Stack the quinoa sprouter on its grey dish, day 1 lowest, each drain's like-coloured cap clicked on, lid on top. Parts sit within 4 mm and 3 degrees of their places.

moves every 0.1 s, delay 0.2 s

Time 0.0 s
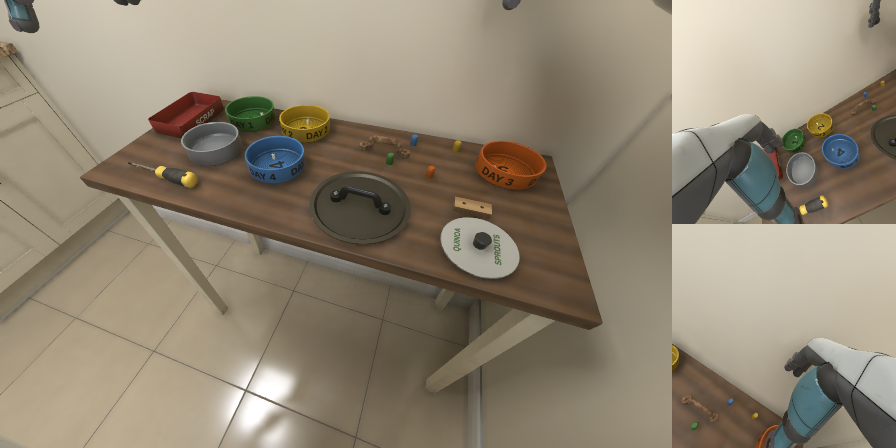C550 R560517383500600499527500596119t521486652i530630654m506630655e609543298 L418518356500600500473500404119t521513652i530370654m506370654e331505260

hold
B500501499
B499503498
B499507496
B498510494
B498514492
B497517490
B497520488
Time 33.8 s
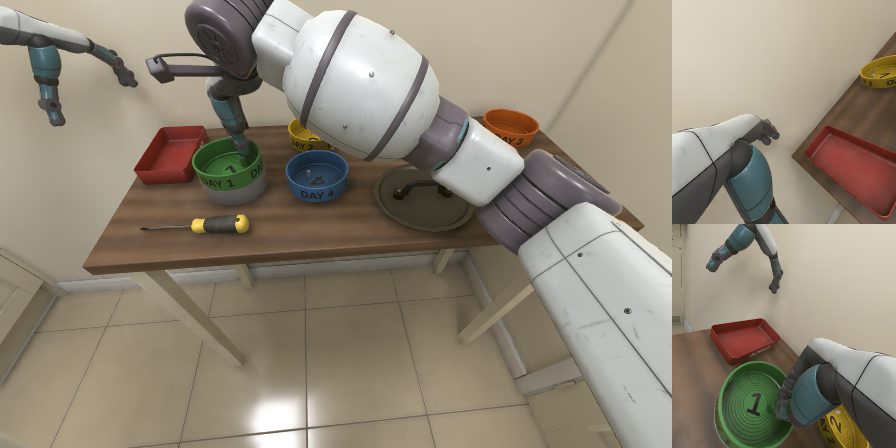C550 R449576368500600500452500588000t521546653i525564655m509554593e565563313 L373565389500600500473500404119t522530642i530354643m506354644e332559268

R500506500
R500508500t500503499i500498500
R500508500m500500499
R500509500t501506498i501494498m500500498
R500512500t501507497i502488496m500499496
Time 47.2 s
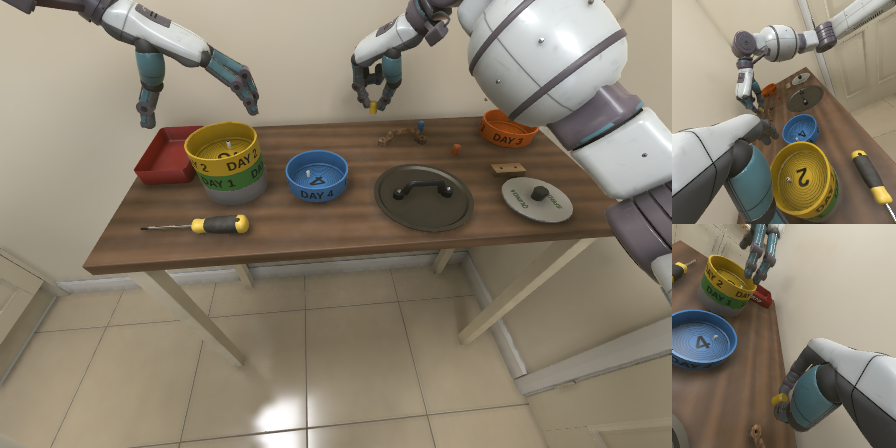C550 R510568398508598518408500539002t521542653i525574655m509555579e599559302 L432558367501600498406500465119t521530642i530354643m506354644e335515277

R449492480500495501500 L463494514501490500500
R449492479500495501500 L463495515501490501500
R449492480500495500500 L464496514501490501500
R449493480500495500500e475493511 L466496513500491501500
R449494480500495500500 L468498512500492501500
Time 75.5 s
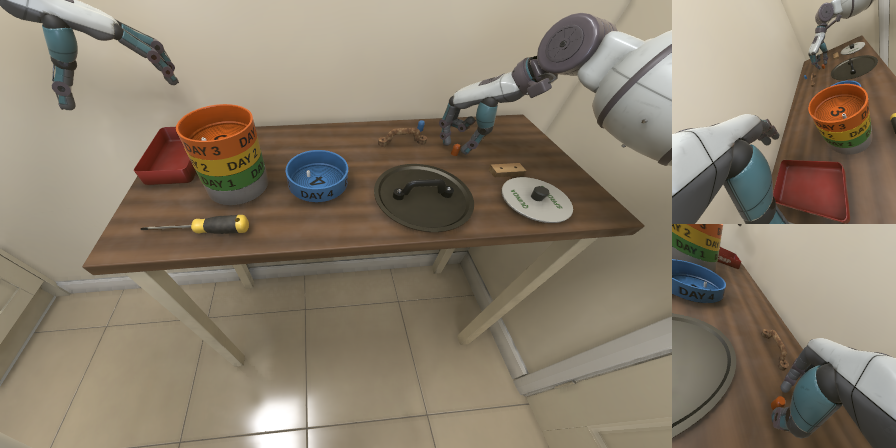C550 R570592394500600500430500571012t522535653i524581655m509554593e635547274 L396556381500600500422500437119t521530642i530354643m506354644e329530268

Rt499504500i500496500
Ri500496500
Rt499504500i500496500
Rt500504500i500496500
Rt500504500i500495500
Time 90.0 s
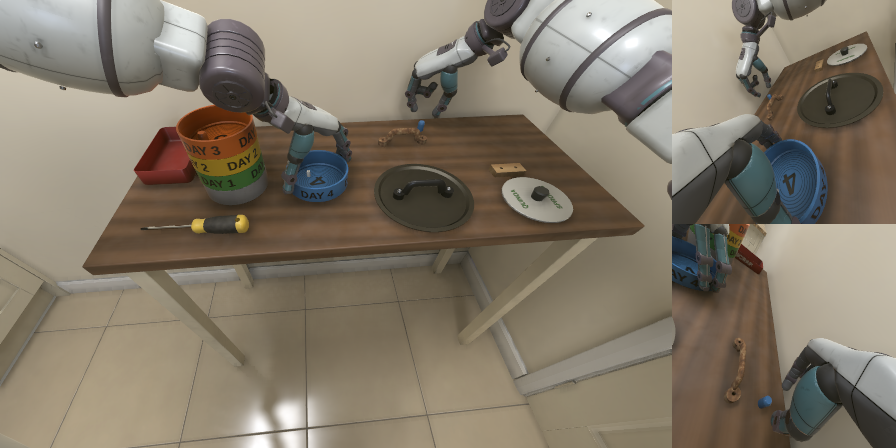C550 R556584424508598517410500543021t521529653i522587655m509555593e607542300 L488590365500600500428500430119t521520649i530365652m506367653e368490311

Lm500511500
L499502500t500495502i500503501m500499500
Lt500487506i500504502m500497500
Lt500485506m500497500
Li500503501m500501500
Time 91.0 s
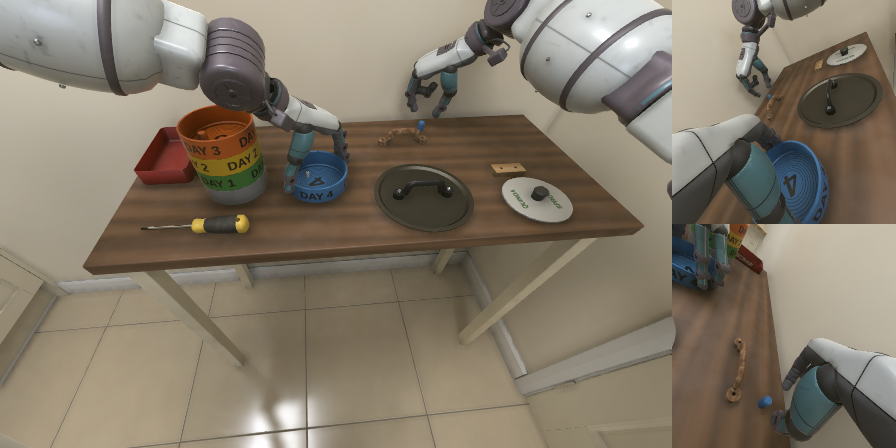C550 R556584424508598517410500543021t521529653i522587655m509555593e607542300 L488590365500600500428500430119t522519649i530369653m506373654e369490311

L499479500
L498467498
L496456495500501500500e490488483
L493449493500503500500e486490480
L489447491500504500500e481494477
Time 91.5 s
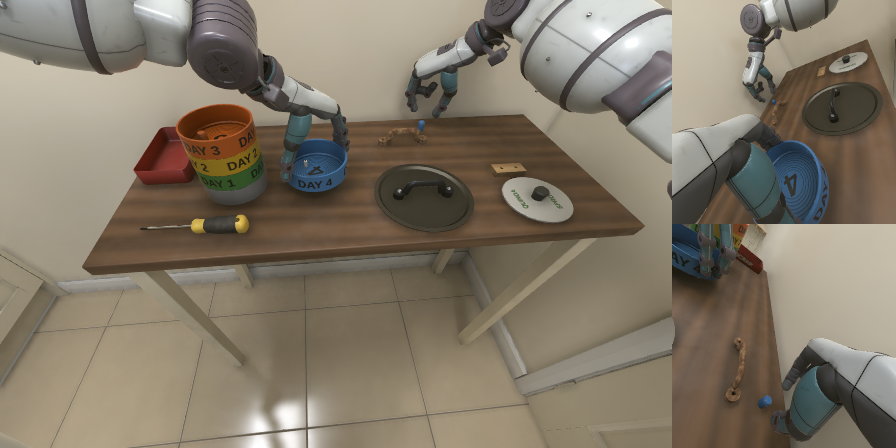C550 R556584423508598517410500543021t521529653i522587655m509555593e607542300 L487577364500600500428500431119t522519649i530370653m506373654e366486305

L484448489499506500500
L477452487499508501500t497493502m501508501
L471455488500510501500
L464460490500512500500
L458466493499515500500
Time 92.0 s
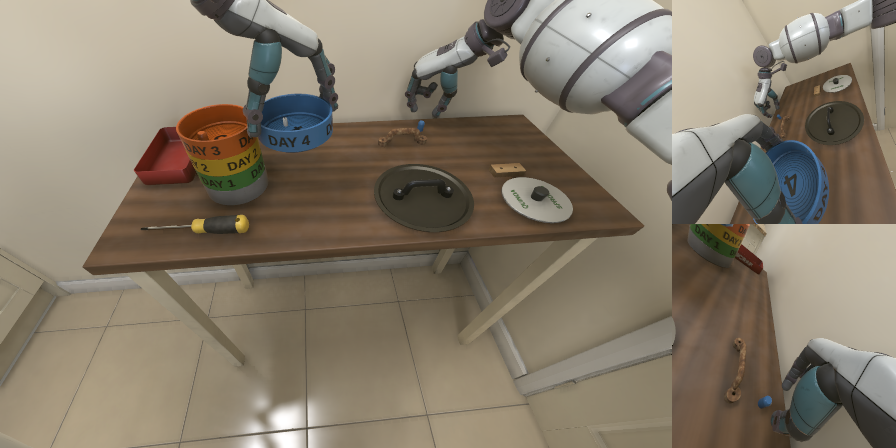C550 R556584424508598517410500543021t521529653i522587655m509555593e607542300 L477551358500600501420501440119t522520649i530371654m506373655e353487292

L452475499499517500500
L451483505499517501500
L455492512499515501500
L463500515499513501500
L473507515499510501500
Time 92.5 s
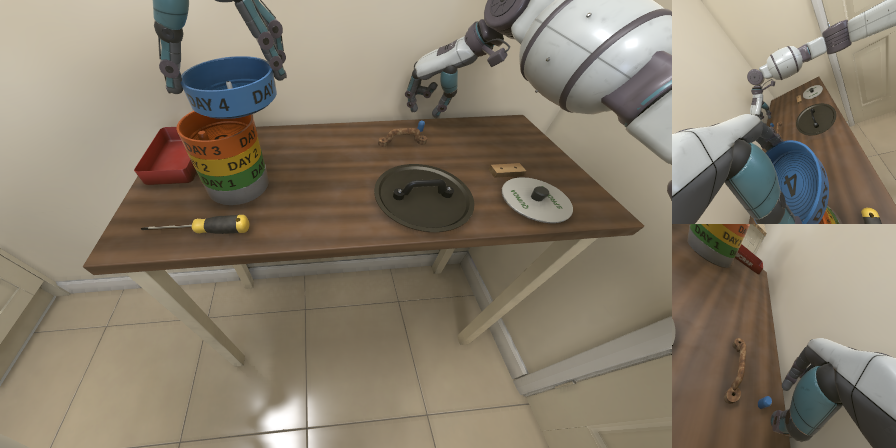C550 R556584424508598517410500543021t521529653i522587655m509555593e607542300 L452539359501600501406501467119t521520649i531371654m506373655e341502282

L481512513499506501500
L490511508499503501500
L496508503
L499504501t499493501i499508503
hold
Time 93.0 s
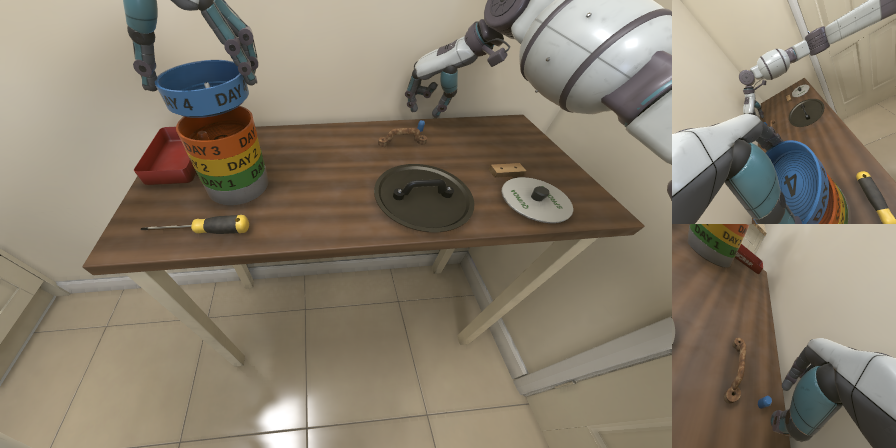C550 R556584424508598517410500543021t521529653i522587655m509555593e607542300 L445544363500600499403500475119t521520649i531371654m506373655e340506282

hold
L500500500
hold
hold
R499501498 L499501500
R497503497 L498504501i499510503
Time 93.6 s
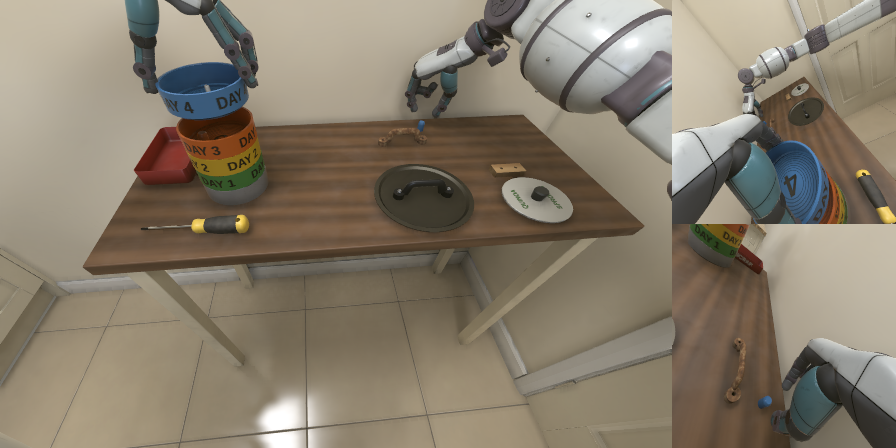C550 R556584423508598517410500543021t521529653i522587655m509555593e607542300 L445544363500600500403500475119t522519649i530370653m506373655e340506282

R496506496 L498508501
R497509496t500501500i500499500 L499512500
R498512497t500504500i501496500 L500513500
R499513498 L500512500
R500512499t500504500i501496500 L500511500
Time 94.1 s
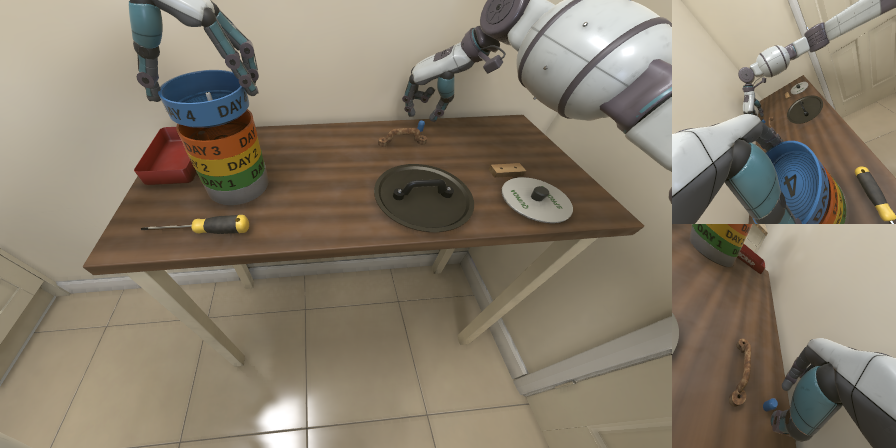C550 R554587422508598517410500543020t522530653i523586655m509555593e608545299 L444549364500600499403500475119t522519649i530370653m506373655e339508282

R500509500t500503500i500496500 L500510500
R500506500t500503500i500496500 L500507500
R500503500t500503500i500496500 L500505500
R500501500t499503500i500496500 L500504500
Rt499504500i500496500
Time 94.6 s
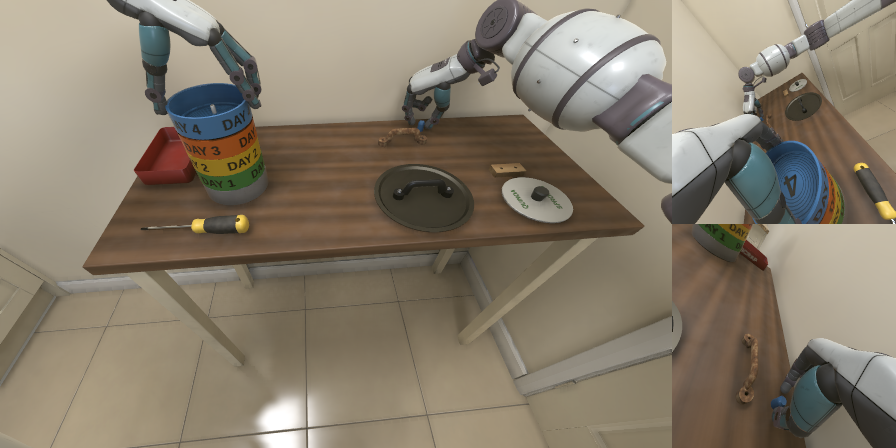C550 R554592421508598517410500543011t522536653i523579655m509555593e608547298 L444554364500600500403500475119t522519649i530370653m506373655e338509282

Rt500504500i501496500 L500501500
Rt500504500i500496500
Rt500504500i500496500
Rt500499500i499500500
Rt501503499i501496499m500500499
Rt501507498i501493498m500499496
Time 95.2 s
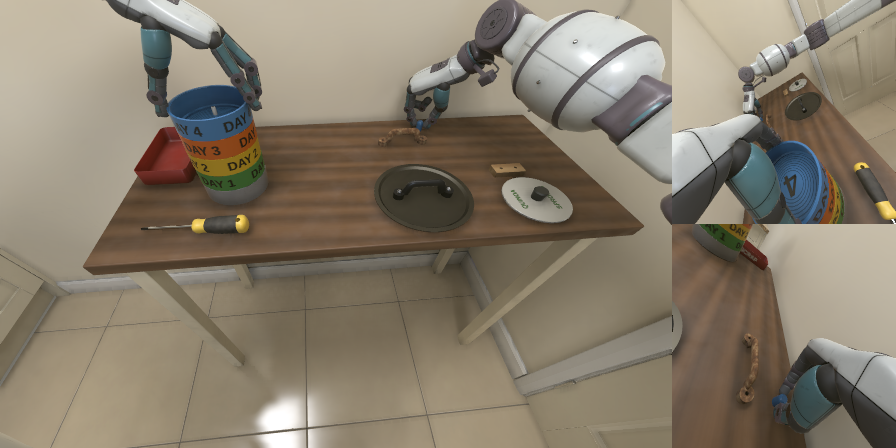C550 R554592422508598517410500543004t521540653i524575655m509555593e608547298 L444554364500600500403500475119t522519649i530370653m506373655e338509282

Rt501510497i502490497
Rm500500496
Rt501510497i502490497m500500496 Lt499496501i499508503m500506501
R500496500m500500496 Lt500499500i500503501m500502500
R498490499m500500496 L500500500t500500499i500499500m500499500
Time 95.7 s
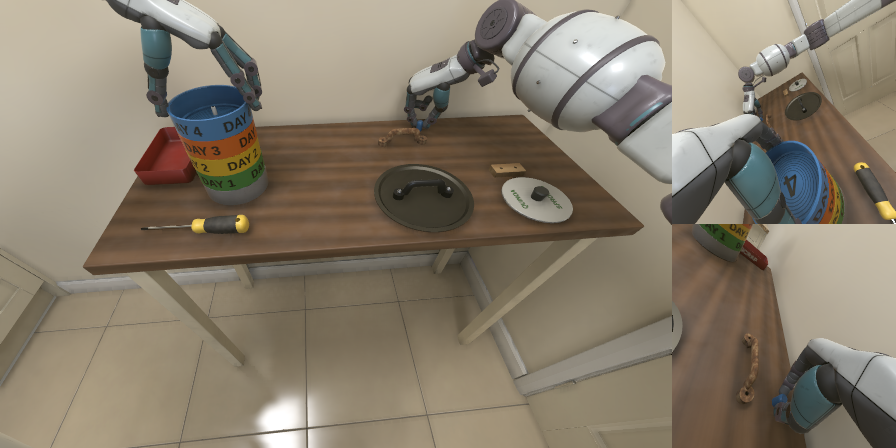C550 R554592422508598517410500543002t522541653i524573655m509554588e608547298 L444554364500600500403500475119t522519649i530369653m506373655e338509282

R491481496500499500500m500500496 Lt500499500
R483474492500498500500e501485502 Lt499500500i500499499m500498500
R472470488500496500500t501509498m500500496e500483501 Lt500501500i500499499
R464469484500496500500e498485502 Lt500503498i500497498m500497499e500504500
R458470482500495500500e495487505 L500499500t500506496i500491495m500491496
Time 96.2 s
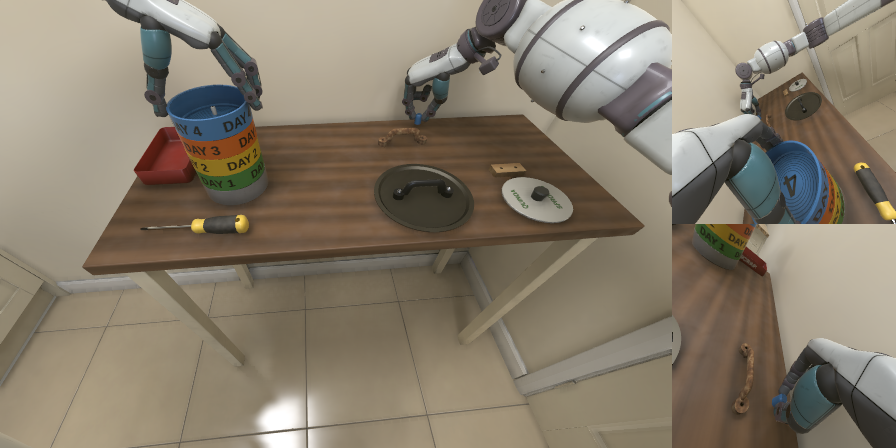C550 R547582418508598517409500541002t522541653i525573655m509554582e609542298 L444554364500600499403500475119t522522648i531368652m506371655e338509282

R457473481500495500500i501491497m500502498e494486506 L499499500t499508495i500489493m500486492
R456474481500494500500 L500496501t500508495i499489493m500487492
R456475480499495500500 L500493500t499505496m500491493
R455475480499495501500 L500488500t500502498
R454475480500494501500e487486508 L499483500t500498501i500503502m500503502
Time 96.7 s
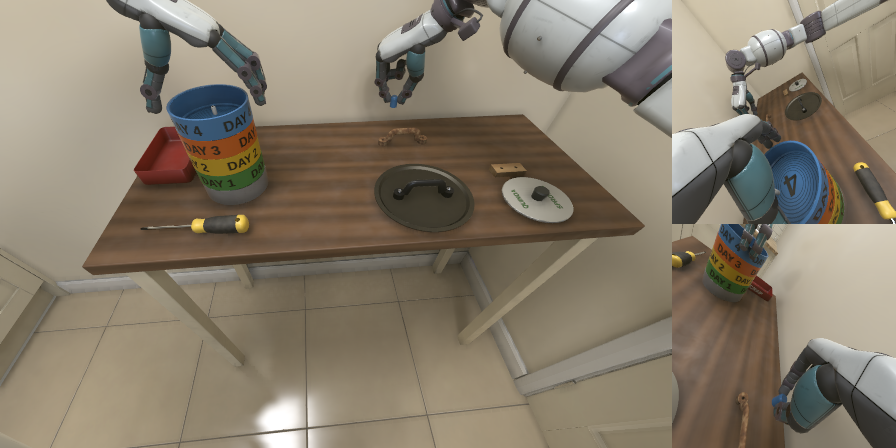C550 R527568409507598518406501533003t522541653i524573655m509556578e605535301 L444552364500600499403500475119t522531642i530356645m506357647e338510282

R454477480500494500500 L494479502500499500500t501494504i500507505m500507506
R454478480499495500500 L486477505501497500500t500491506i500511507m500511508
R454479479499495501500 L475481509500494500500t500489507i500507504m500507505
R453479479500494501500e481488509 L468486512500491500500t500491505i500507504m500506503
R453479480500494500500e480485508 L464490513500490500500t500494503i500503501m500501500
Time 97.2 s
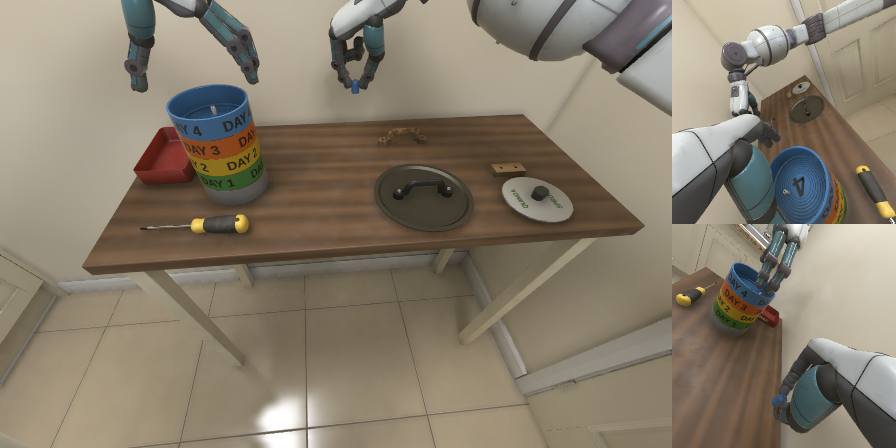C550 R502556398505598518403501524003t522541653i524573655m509556578e597528305 L440542365500600500404500472119t521525646i530362649m506363651e338509280

R452480480500494500500e477486509 L463491513500490500500t500500499i500506503m500504501
R453481479500494500500e476490509 L463494514500490500500t501500500i500502501m500502501
R453481479500494501500e473488510 L463495514500490500500t501500500i500499500m499500500
R453484479499495501500e471488510 L464496514500491501500t500496502i500501500m500500499
R452485479499495500500e471489508 L465497513500491501500t500491502i500505501m500502500
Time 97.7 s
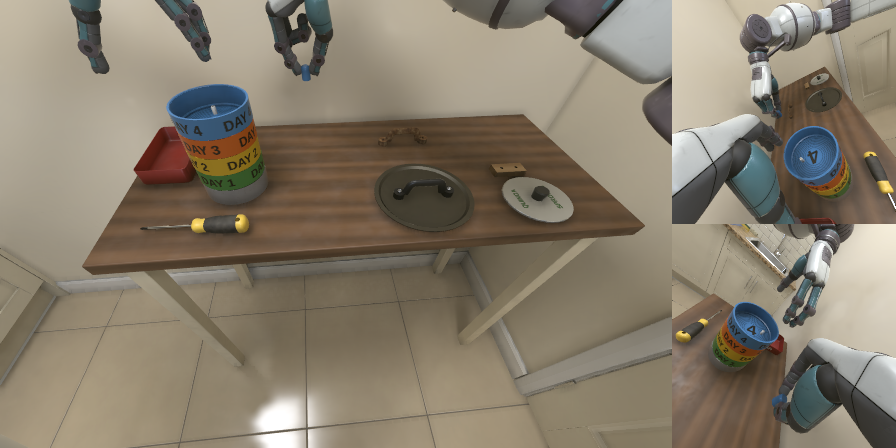C550 R477545387503598519401500513003t522541653i524573655m509556578e585521310 L421538372501600500411501455119t522518649i530369653m506368653e334516275

R452487479500494500500e471490507 L468499512501491501500t499499501i500501500m500501501
R453489480501494500500 L471499511501492500500t499500500i500500501m500499500
R457494481500495501500 L476500509500494500500t500504499i500497499m500499500
R464500484500496501500 L480501508500495501500t500501500
R473507488500497500500e484500503 L485503507500496501500
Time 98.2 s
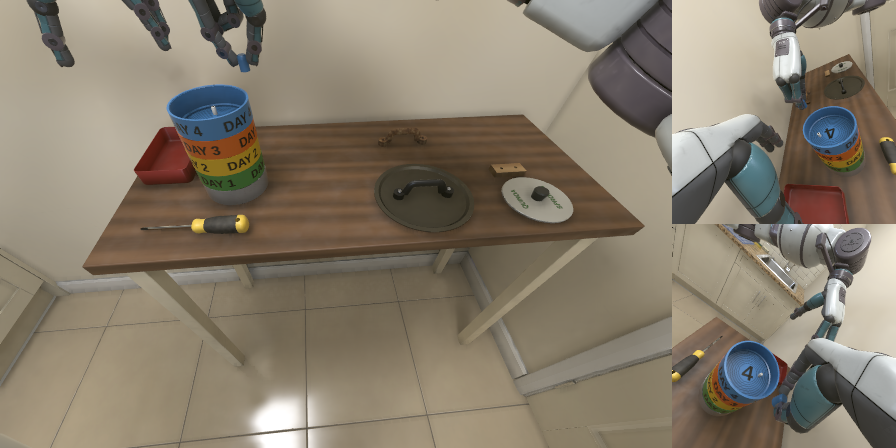C550 R452538376501598519400501503003t522541653i524573655m509556578e569516314 L403537379501600500419501442119t521515651i530369653m506368653e332520272

R481511491500497500500e491496501 L488503505500496501500
R490511495e499494499 L492503503
R496508498e502492498 L497502501
R500504500 L500501500
hold
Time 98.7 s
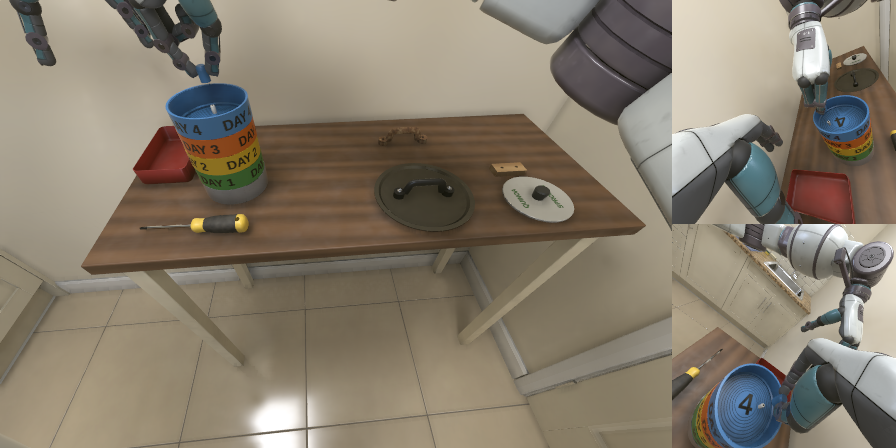C550 R441542371500598519400501498003t522541653i524573655m509556578e564514314 L396538381500600500423500437119t521516651i530369652m506367653e331522271

hold
hold
hold
hold
hold
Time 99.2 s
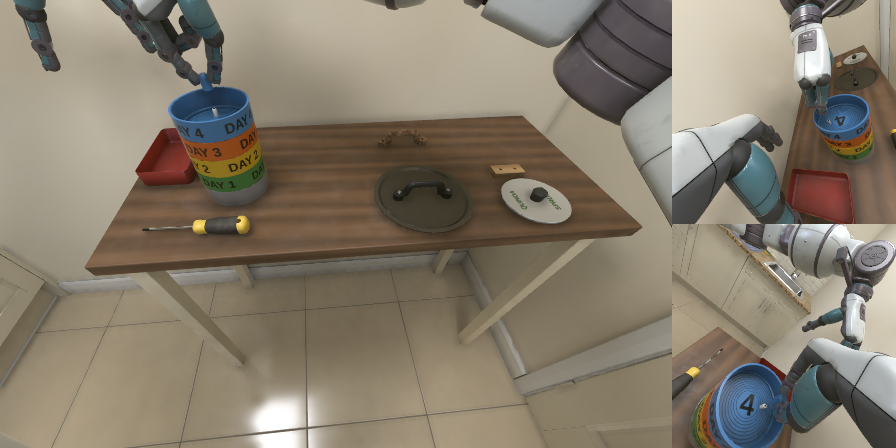C550 R441544371500598519400500498003t522541653i524573655m509556578e565515315 L396539381500600500423500437119t521516651i530369652m506367653e331522271

R501503499
R501507498
R502511498
R502513498
R501513499
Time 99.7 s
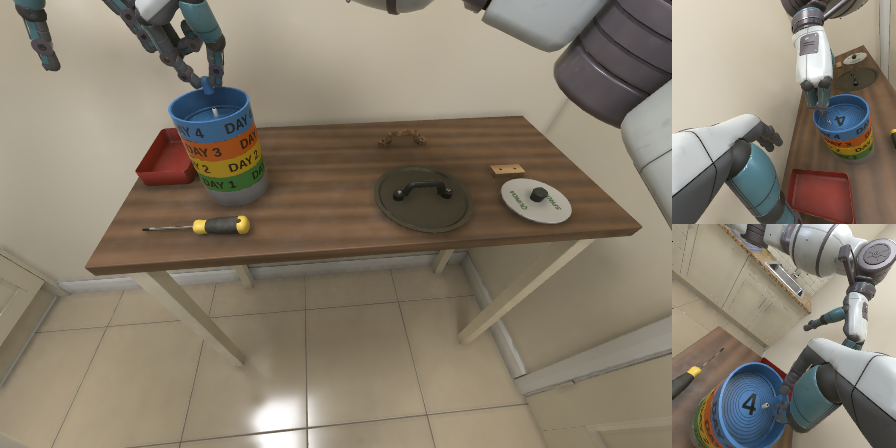C550 R442547370500598519400500498003t522541653i524573655m509556578e566516315 L396539381500600500423500437119t521516651i530369652m506367653e331522271

R500511500
R498509502
R497507503
R496506503
R497505503
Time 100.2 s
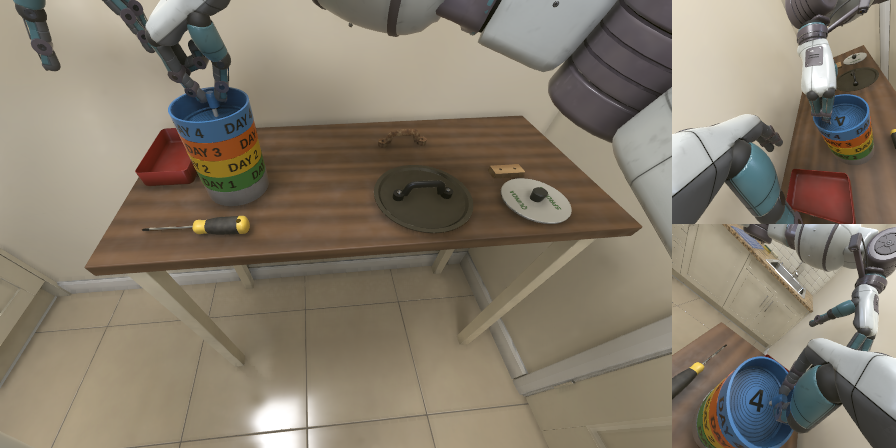C550 R441552371500598519400500498003t522541653i524573655m509556578e566520315 L396539381500600500423500437119t521516651i530369652m506367653e331522271

R498505502
R500504500
hold
hold
hold
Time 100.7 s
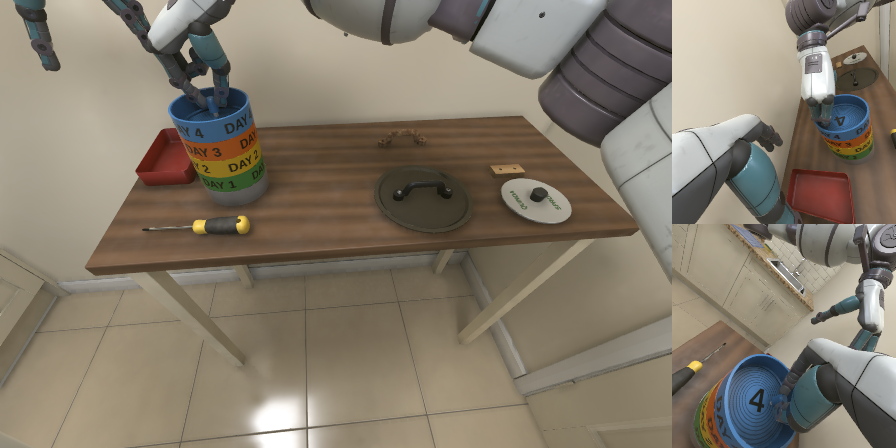C550 R440554371500598519400500498003t522541653i524573655m509556578e565521315 L396539381500600500423500437119t521516651i530369652m506367653e331522271

R500501500t501505499i500495499
R500503500t500501500i500499500
R501503500t500499500i500501500e501497500
R501502500
R501501500t500499500i500501500
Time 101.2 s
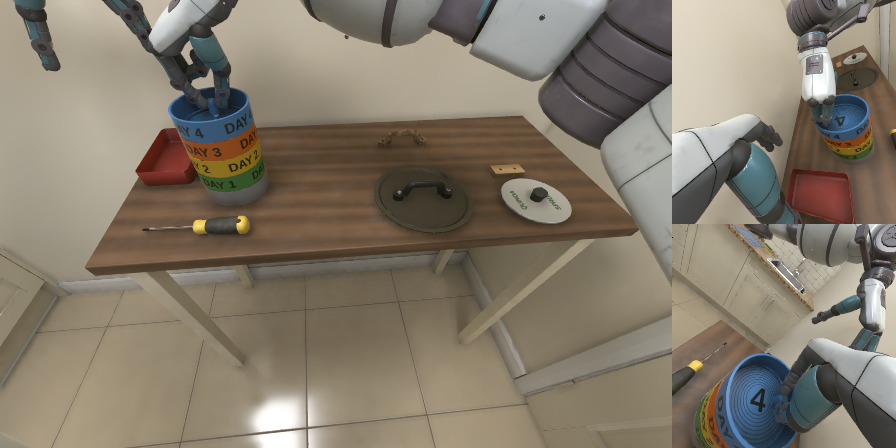C550 R441554371500598519400500498005t521540653i524575655m509556578e565520315 L396539381500600500423499437119t521516651i530369652m506367653e331522271

R500501500t500499500i500501500
Rt500497500i500503500
R500500500
R500497500i499503500m500499503
R500494500t500502500i499498500m499498515
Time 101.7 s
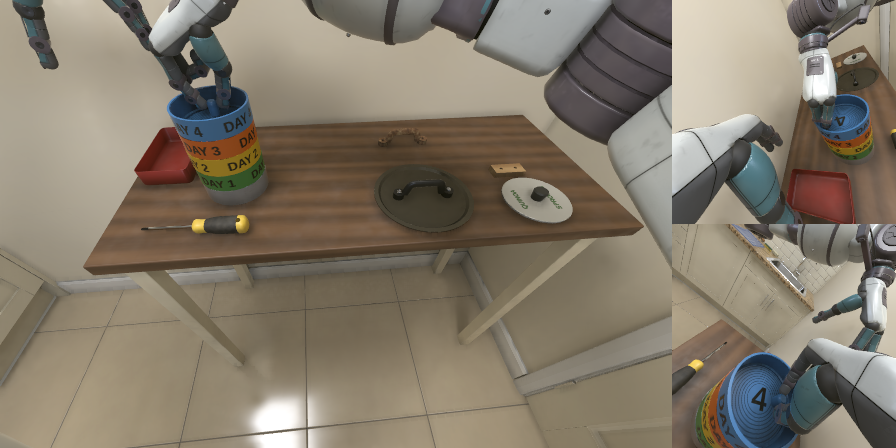C550 R441555371500598519400500498009t521537653i524577655m509556578e566520315 L396539381500600500423500437119t521516651i530369652m506367653e331522271

R500490499t500505500i500495500
R500489500499500500500t500505500
R499490501495500500500t500505500i501495500e493490500
R499493502490500500500t500504500i501495500e489485500
R498496503488500500500t500504500i501495500e486484500
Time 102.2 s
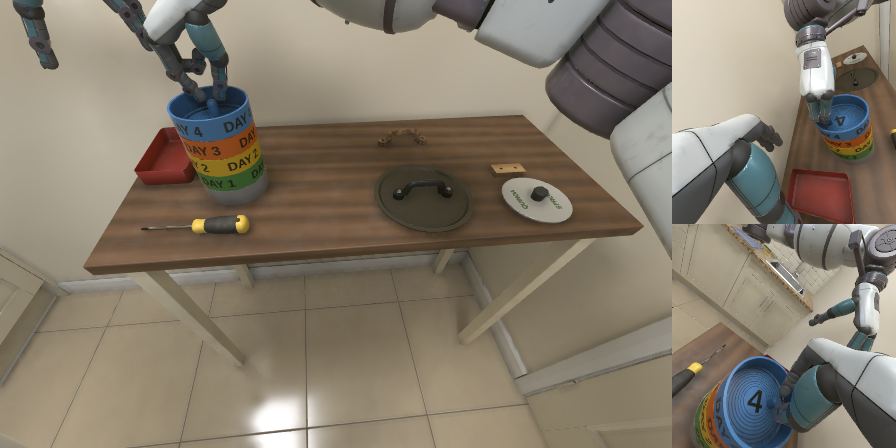C550 R440549371500599514400500498001t521542653i524572655m508554593e564517315 L396538381500600500423499437119t521516651i530369652m506367653e331522271

R498499503488500500500t500504500i500495500e486488500
R499500502492500500500t500504500i500495500e492488499
R500503500t500504500
R500504500t500504500e500492498
R500506500t500501500i501498500e500493499
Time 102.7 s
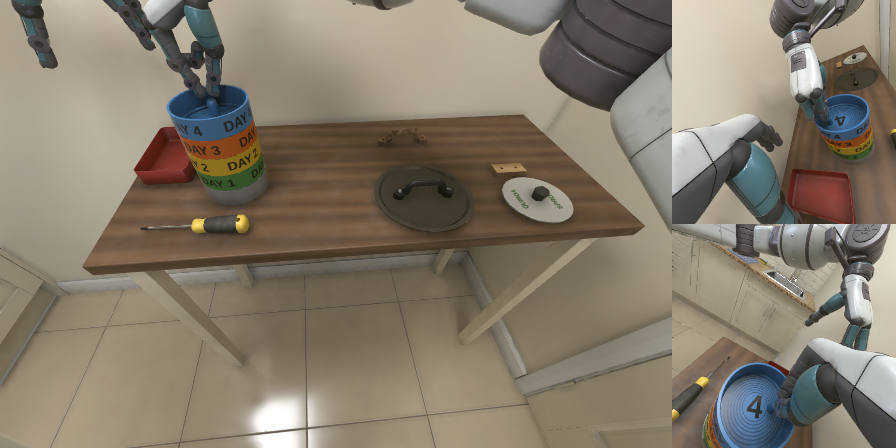C550 R440549371500600500400500498000t522547653i525566656m508554593e559511315 L396538381500600500423500437119t521516651i530369652m506367653e331522271

R500506500t500504498i501494498m500500498e502498499
R500507499t500507497i501491497m501500496e503503500
R500509500t501509498e501505501
R500511500t501510498i501494498m500500496e501505502
R500514500m500500496e500506502
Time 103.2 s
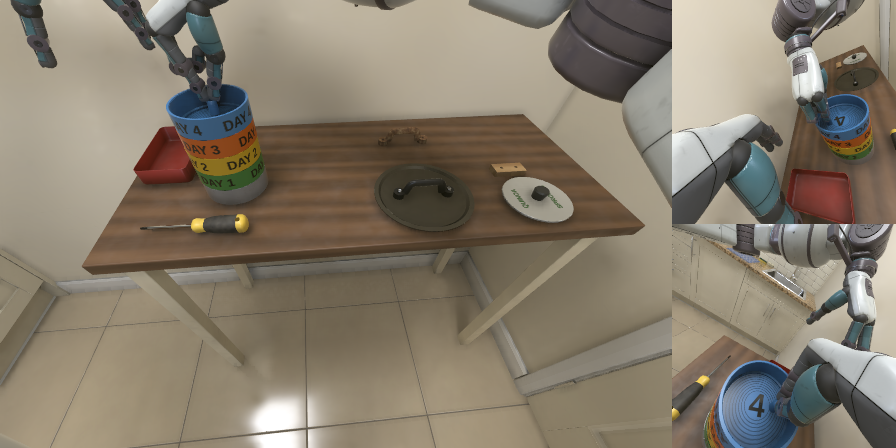C550 R440551371500600500400500499000t521547653i525562654m509554590e559510315 L396538381500600500423500437119t521516651i530369652m506367653e331522272

R500515501t501505499i500498500m500500496
R500517501i500499500m500500499
Rt501506499i500497499m500500502
Rt502509497i502489496m500500499
Rt502507498i502490497
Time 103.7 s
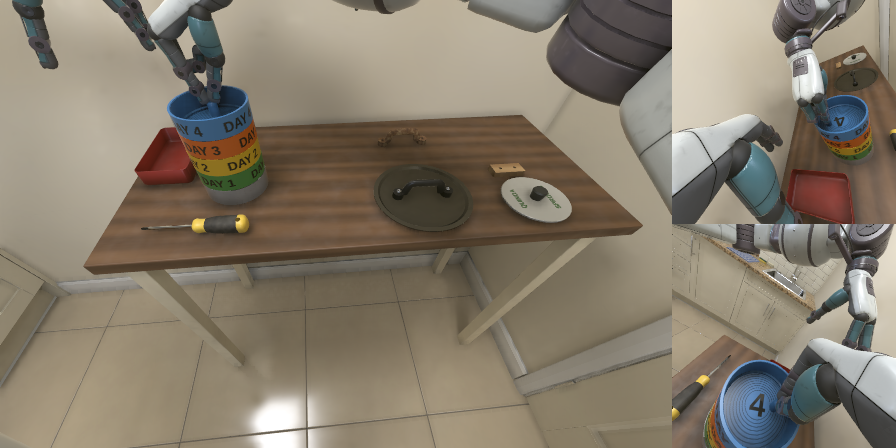C550 R440552372500600501400500499000t520550653i525566655m509554587e559510315 L396538381499600500423500437119t521516651i530369652m506367653e331522272

hold
hold
R499513501t502506499i501495498
R500506501
R500495501t501505499i500497499m500500501
R501483501t501502499i499500500m500500502e498489498
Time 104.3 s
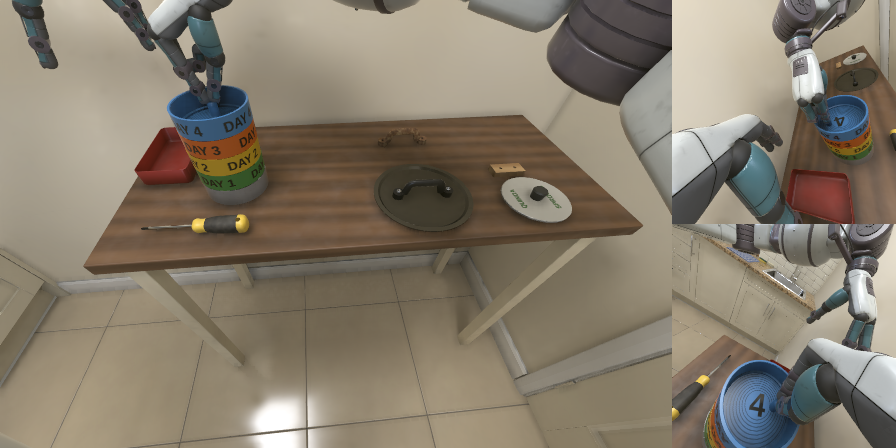C550 R440551372500600501400500499000t520549653i525564655m509554585e559510315 L396538381500600500423500437119t521516651i530369652m506367653e331522272

R509475499500502500500t501496500i499507501m500500504
R520475496500504500500t501484500i497519502m500500505
R535485495500506500500t501479500i496527500m500500506
R548494495500508500500t500479500i497524499e548492487
R554500495500509500500i498516498e554492483
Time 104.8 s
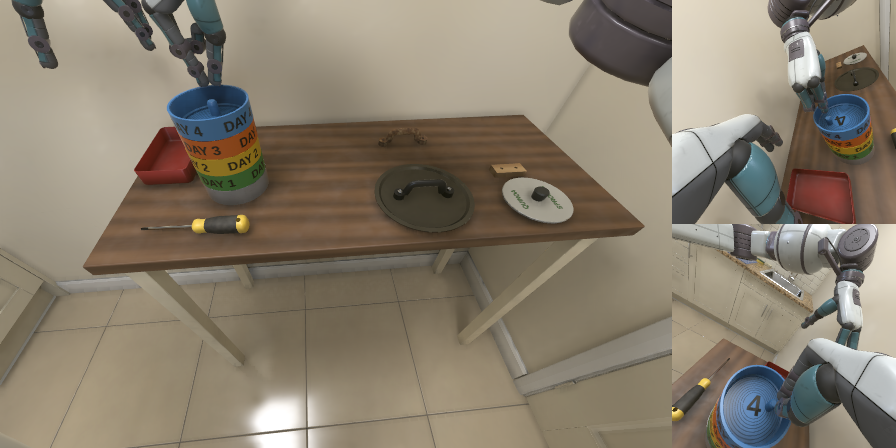C550 R446542371500600500400500502004t521540654i524573657m509554590e567504312 L396538381500600500423500437119t521516651i530369652m506367653e331522271

R555502494500509500500i499506499e553494481
R554504493499509500500e552498479
R554506493499510500500e550499477
R553508493499510500500e548500475
R554508494499509500500e546503474
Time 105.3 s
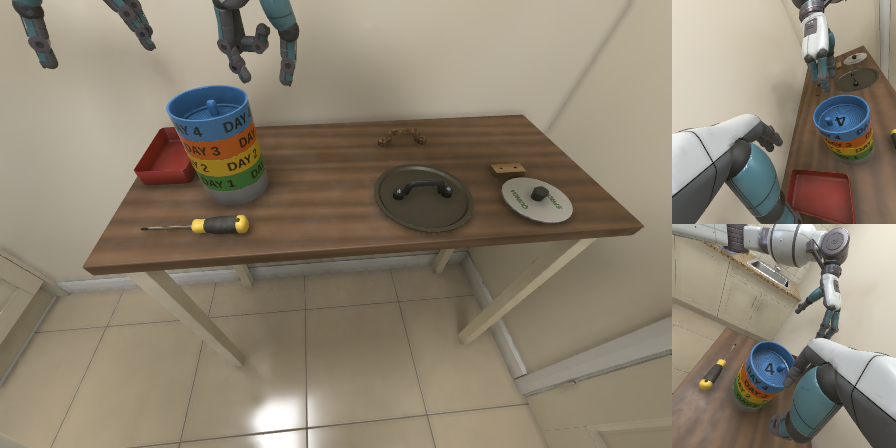C550 R477543367500600501402500521030t521523654i522593655m509554593e595502301 L396538381500600500423500437119t521516651i530369652m506367653e331522271

R554508494500509500500e543502473
R554509493500509500500e542503471
R553509493499509500500e540505470
R553510493499509500500e536504470
R553511494500509499500
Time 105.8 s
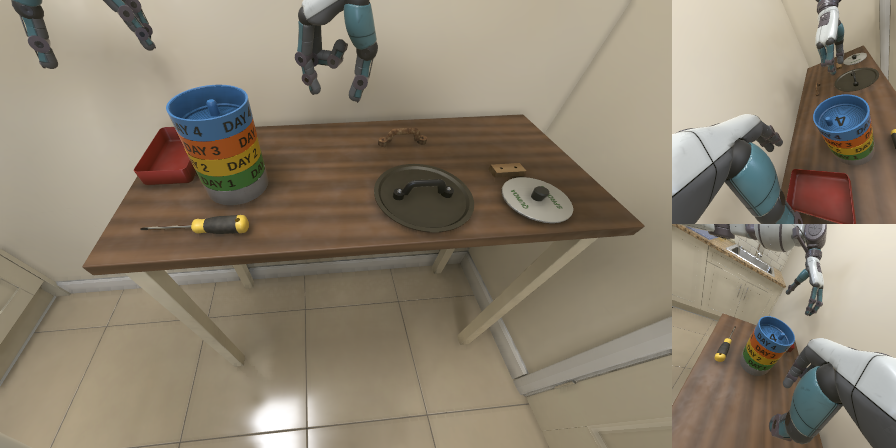C550 R503547364500600501407499536030t521523654i522593655m509554593e619504286 L396538381500600500423500437119t521516651i530369652m506367653e331522271

R553511494500510499500
R553512494499510500500e531506467
R553511494499509500500
R553511493500509499500
R553514493500509499500e525508466
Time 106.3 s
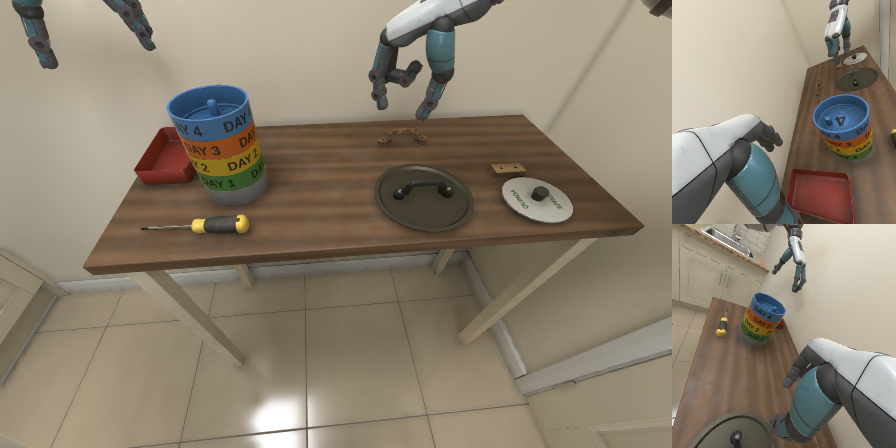C550 R534554361499600500415499553030t521523654i522593655m509554593e637507269 L396538381500600500423500437119t521516651i530369652m506367653e331522271

R553513494500509500500e523508466
R552513494499509500500e521509467
R552515494499509499500e520511467
R552516494500509499500e518510467
R552516494500509500500e516511468
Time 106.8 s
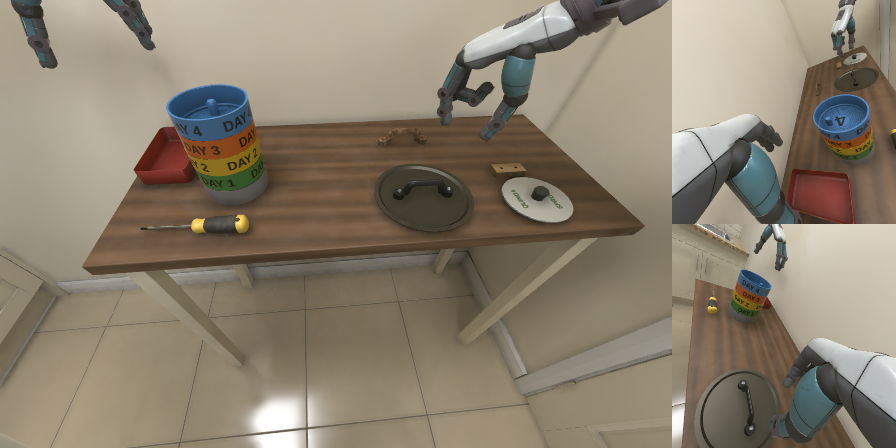C550 R562561357500600500425500567030t521523654i522593655m509554593e649512250 L396538381500600500423500437119t521516651i530369652m506367653e331522271

R551518494500509500500e515512468
R550520494500509499500e513512470
R547520494500509499500e511510472
R541523495500507499500e509511476
R534522496500506500500
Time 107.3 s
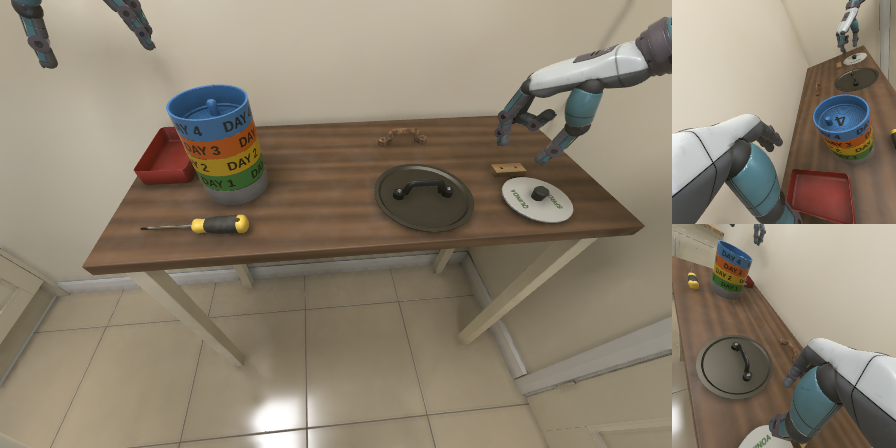C550 R589571354500600500438500578030t521523654i522593655m509554593e657519234 L396538381500600500423500437119t521516651i530369652m506367653e331522271

R525521497500504500500
R516518498500503499500
R508514499
R503509500
hold
